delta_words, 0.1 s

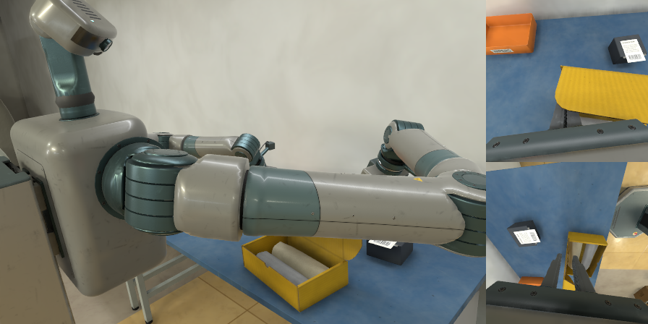R 281 473 912, -21 89 40, -87 1 -50, 27. L 53 541 1177, 30 89 34, 75 0 -66, 3. Base. Camera 751, -3 31 95, 99 11 0

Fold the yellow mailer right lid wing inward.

R left 5 down 23 away 10 tipaway 0 L right 0 tipaway 0 open 1 B500500500
